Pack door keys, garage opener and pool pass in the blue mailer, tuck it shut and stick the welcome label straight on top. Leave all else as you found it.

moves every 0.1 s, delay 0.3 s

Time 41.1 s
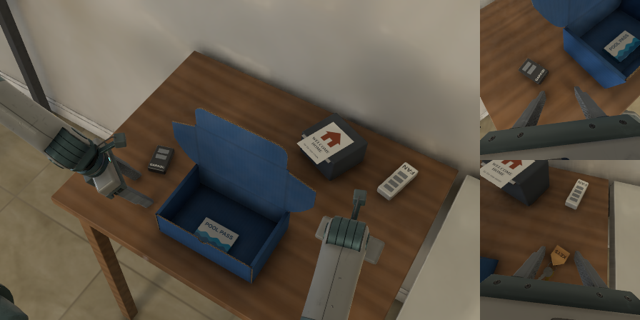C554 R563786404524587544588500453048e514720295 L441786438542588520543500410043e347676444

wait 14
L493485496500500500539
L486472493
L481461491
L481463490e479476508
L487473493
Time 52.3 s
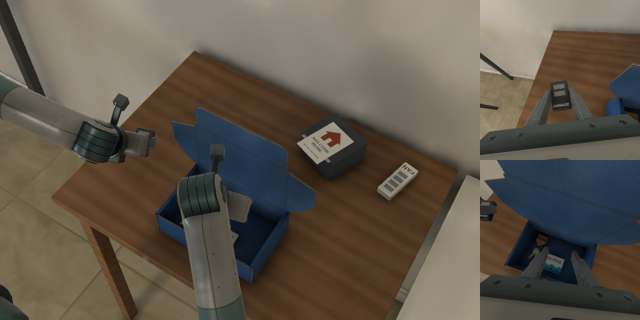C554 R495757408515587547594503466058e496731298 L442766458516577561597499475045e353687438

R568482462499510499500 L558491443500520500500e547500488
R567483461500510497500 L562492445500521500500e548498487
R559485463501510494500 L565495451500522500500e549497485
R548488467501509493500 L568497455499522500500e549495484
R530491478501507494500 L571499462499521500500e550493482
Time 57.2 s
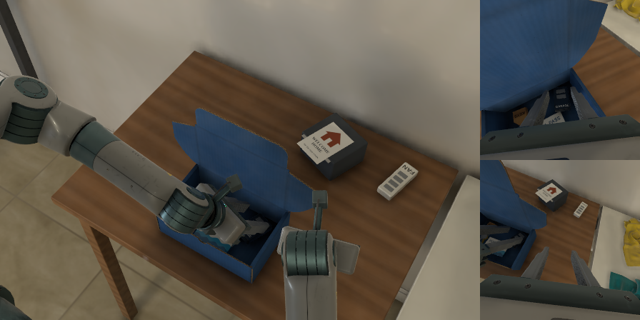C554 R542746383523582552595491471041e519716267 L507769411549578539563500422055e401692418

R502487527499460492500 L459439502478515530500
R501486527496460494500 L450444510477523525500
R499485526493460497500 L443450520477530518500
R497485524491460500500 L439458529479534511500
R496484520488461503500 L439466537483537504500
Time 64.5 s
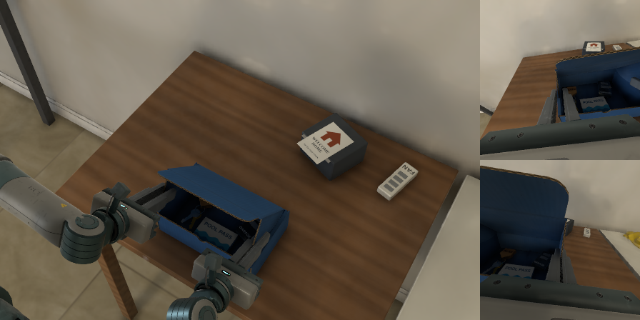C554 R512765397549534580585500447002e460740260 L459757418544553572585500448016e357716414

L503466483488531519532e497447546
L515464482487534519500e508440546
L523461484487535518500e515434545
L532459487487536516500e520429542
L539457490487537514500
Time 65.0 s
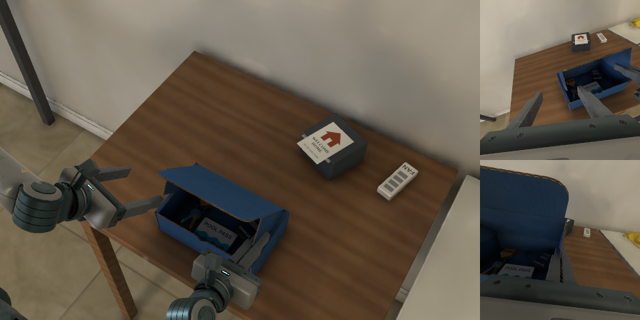C554 R512765397550534580585500447002e459740260 L450743413551569551565507425089e348699431

L549459493487538512500
L556463496487539511500
L563471498487539511500
L566481499488538511500
L563493497489535510500
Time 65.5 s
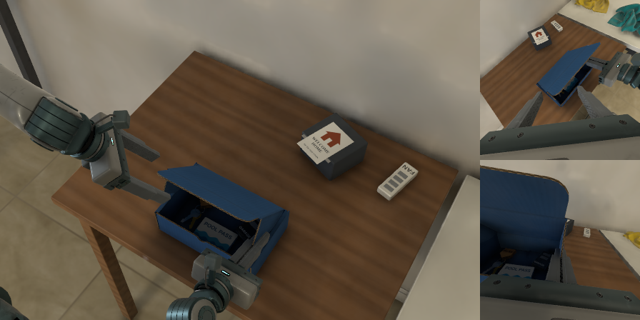C554 R512765397550534580585500447002e459740260 L464728409550586510518502402089e359672445

L557504495489532510500
L549512493490528509500
L542517493491525509500
L532517492493521508500
L518513494495513505500
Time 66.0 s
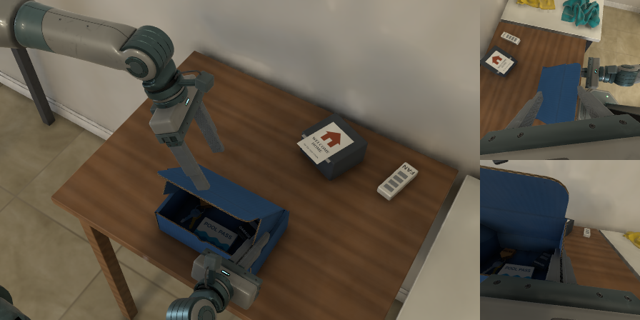C554 R512765397549534580585500447002e459740260 L488723409534591476472485405089e382661443

hold
hold
hold
hold
hold
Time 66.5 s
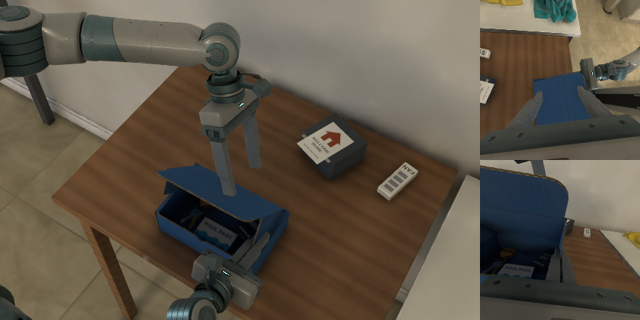C554 R512765397549534580585500448002e459740259 L501729407516590459450472418089e405663431

hold
hold
L499499499
hold
hold
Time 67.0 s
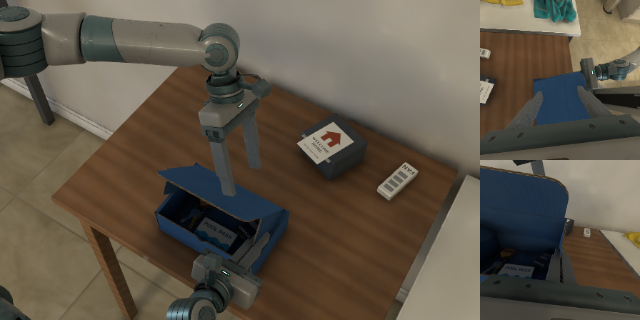C554 R512765397549534580585500447002e459740259 L500729407516590460450472418089e404663431

L497503496
L495506493
L492511489
L491514487
L489517485
L489520485
L491524486
L492528489
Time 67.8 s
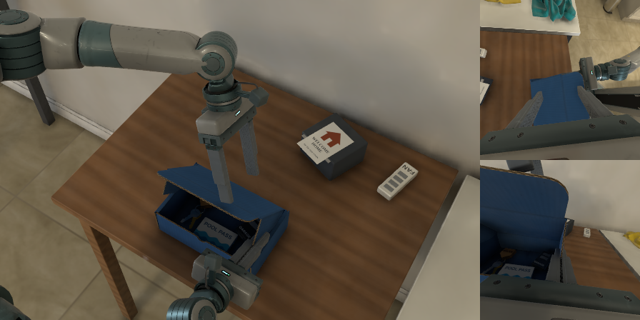C554 R512765397549534580585500447002e459740259 L498733403516590460450472418089e402666431

L495530494
L498531499
L502530504e506512491
L504528509
L506524512
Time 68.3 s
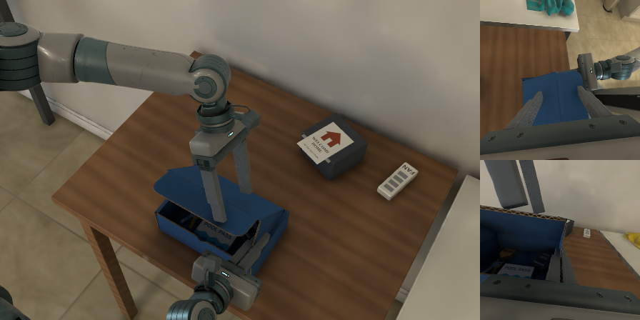C554 R512765397550532581585500448002e458740259 L496742399516590459451471418090e400672430

L507523514501500500496
L506521513501500500500
L505517510
L504513507
R498496497500500501514 L502509505
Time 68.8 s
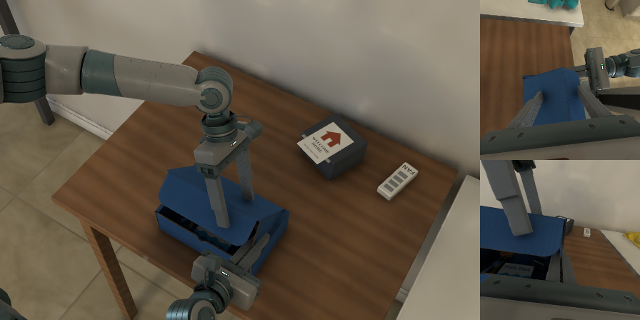C554 R511766397550534580585500447002e459740260 L498751403516590460450472418086e404675426

R492492487 L501507503
R486488475
R480485464
R482483458
R498484458e504486458
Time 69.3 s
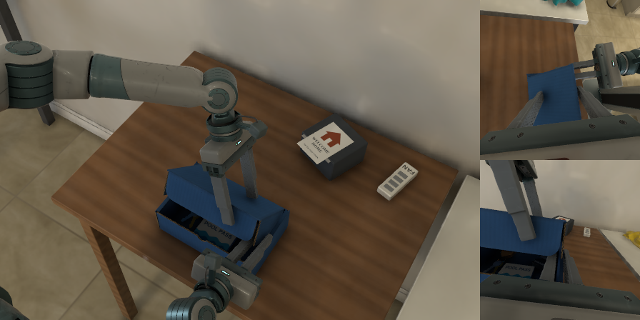C554 R511764395549535580585500447016e459739256 L499754405516590460450472418086e406676425

R517485461 L499504500501500500497
R531488466 L498508498506500497500
R532490472 L496512495511500494496
R521493481 L494515492515500491500
L492517491516500489500
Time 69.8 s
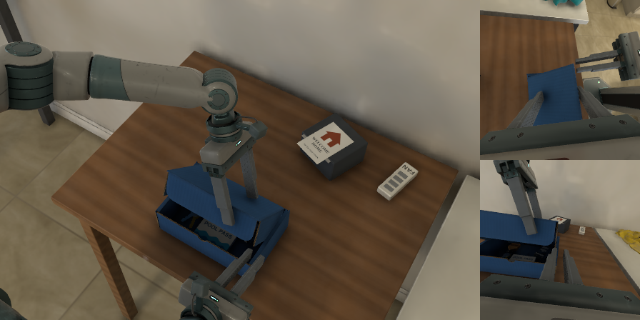C554 R508759380549535580585501447016e458735243 L499755405516590460450473418086e406677425

R502498497 L492517491516500489500e482503510
L493517492515501490503e486505506
L494517494513501492500
L496517495510501494500
L496515495505500497500
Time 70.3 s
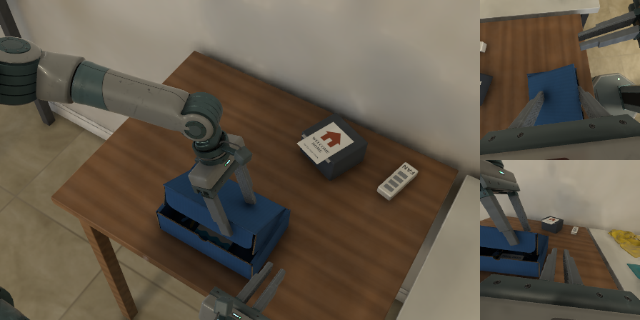C554 R517756373549535580585501448016e466730235 L498760403529594482449500414083e396678430

L496513494499500500531
L495510493495500503500
L496506494494500504500
L495506495494501504500
L496508495494500504500
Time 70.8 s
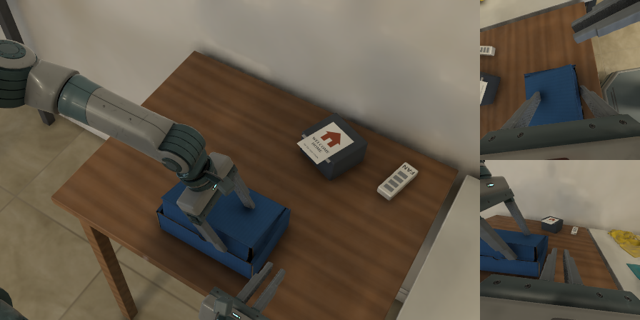C554 R517756373549535580585501447016e466731235 L497766400536593492449512415118e394681430

L496510497495500503500
L497512497
L497510498
hold
hold
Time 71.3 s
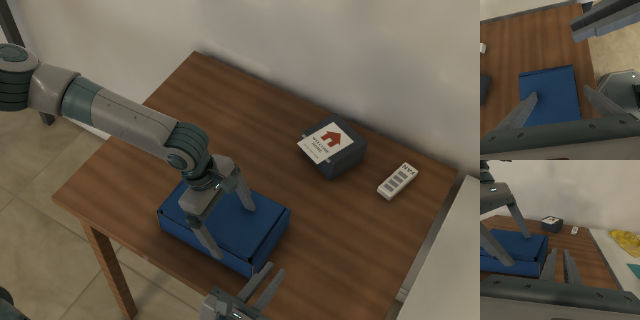C554 R517756373549535580585501447016e466731235 L496768399532594486448505414119e395683429

hold
hold
hold
R500500500
hold
hold
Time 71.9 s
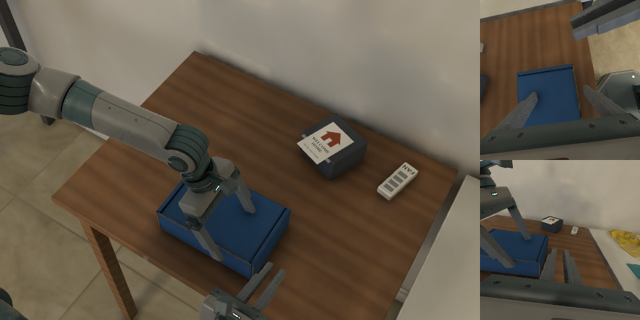C554 R517756373549535580585501447016e466731235 L496769399532594487448506414119e395683428

hold
R502500518494492499500 L497493498
R505501536487484498540 L495482499
R511500557479477495540e611484550 L487470507498498501500e489482516
R513500566473475491540e598486572 L477464517498496500500e474478524
R514497572470476485512e567496591 L462465526498493499500e458478530
R512494575469478481500e540503604 L450467532498492499500
R511493575469481477500e527501611 L443470534499492500500
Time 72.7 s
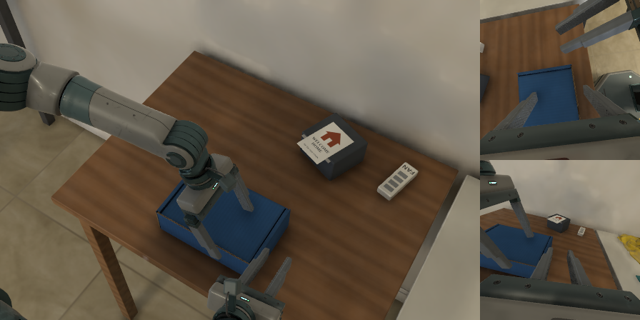C554 R519757385537545581592491462061e494727248 L494764400532594486449504414118e392679432

R512493574470484474500e522493613 L444471534500493501500
R515495571471487470500 L451476528501495502500
R517497569473489468500 L461480522
R517500569475492466500 L475487512
R516503567478493465500 L487493505
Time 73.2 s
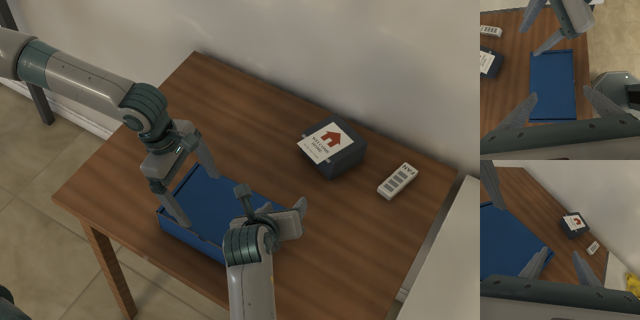C554 R525756416534567566589455500064e506726292 L474751413534593488459503409118e369670444

R513506560482495467500
R511507550487496471500
R506505532493497481500
R503502515497498490500 L499499498500499500500
hold
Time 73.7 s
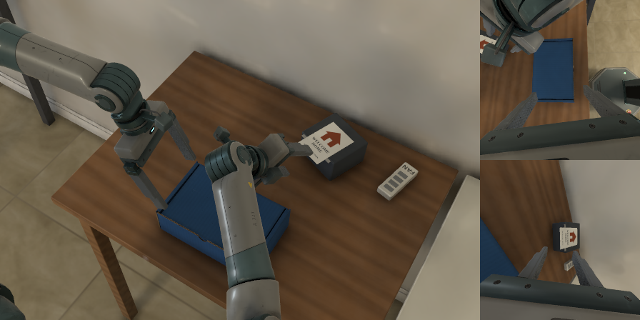C554 R532757444560564549557424529064e502718328 L466747418533594489460503408118e363668446

hold
L500499499500500500500
R499500499
hold
hold
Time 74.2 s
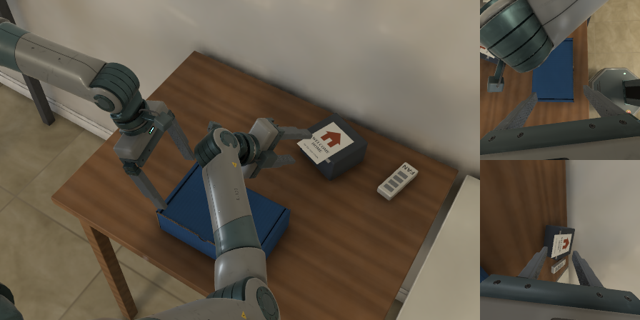C554 R533758450566557548546418534064e499716333 L466747417533594490461503408118e363668446

R506505503
R512510507
R517514511
R518515512
R517514512
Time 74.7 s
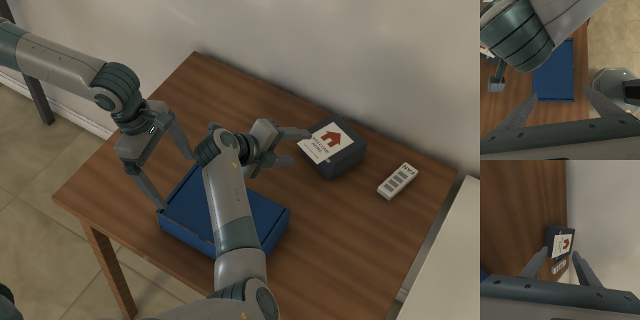C554 R533759450566558548547418534064e499716333 L466747418533594489461503408118e363668446

R516512510
R510508506
R506504502
hold
hold
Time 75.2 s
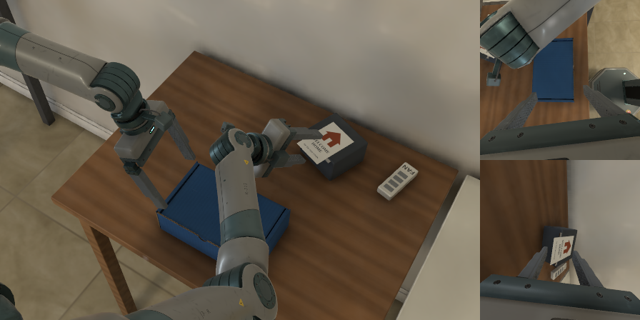C554 R541766456566558548547418534064e498713339 L466747418533594489461503408118e363668446

hold
R499498499500500500460
R499498499500500500460
R499498499500500500460
R500499499500500500474
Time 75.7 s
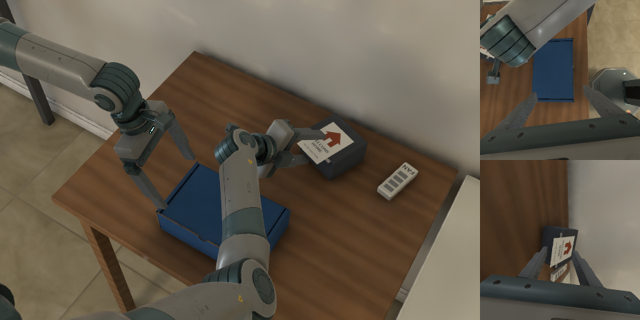C554 R542767456566558548547418534056e498713339 L466747418533594489461503408118e363668446

hold
R499501499500500500500
hold
hold
hold
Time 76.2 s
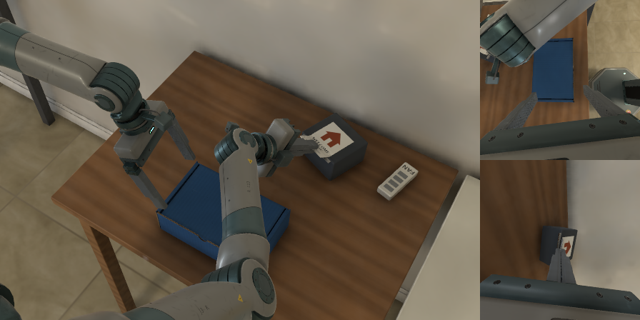C554 R542766456566557548547418533000e498713340 L466747418533594489461503408118e363668446

R500486500 L506504506501502498460
R502472501 L512509514500504495460
R504458502 L520514522498507491460
R505453501 L524517525495509490460
R503453500 L523516523493510493463
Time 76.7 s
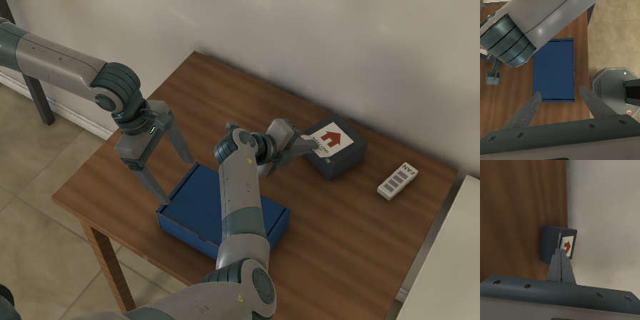C554 R542763457566557548547418533000e499712339 L467748419534593489459504409078e363669445

R499454497e514488502 L519512518493509496500
R485461482500500499500 L512507511495506498500
R469470466 L506502505497503499500
R451480452501500498500
R444484447 L500498498
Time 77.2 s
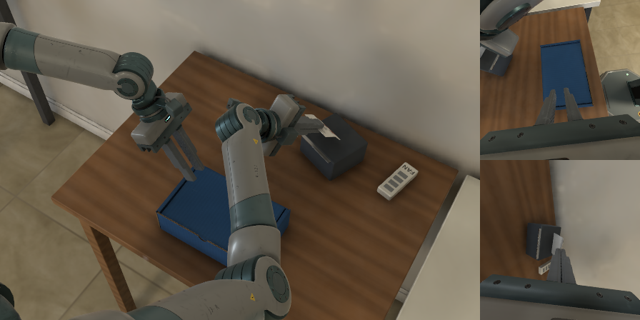C554 R542745456566557548547418533000e505709338 L476754428540589476449500414021e366674443

R439490446501500497500
R438495448501499497500
R436502450502496497500e487524466
R435507452502491498500
R435513452502484498500 L499499499
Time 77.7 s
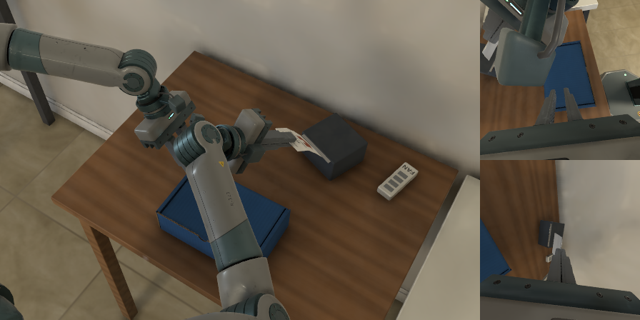C554 R523738438567555549544417533000e504717327 L476754429540588475448500415021e366674443

R436517454502478498500
R443519459502475498500
R452517467502475499500
R469512479501482499500
R483507490501489500500
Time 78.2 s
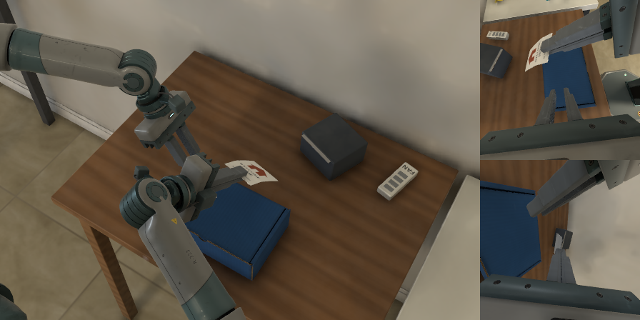C554 R497742418558552563535414538000e502726309 L476755429540588475448500415021e366674443

R494502497
hold
hold
hold
hold
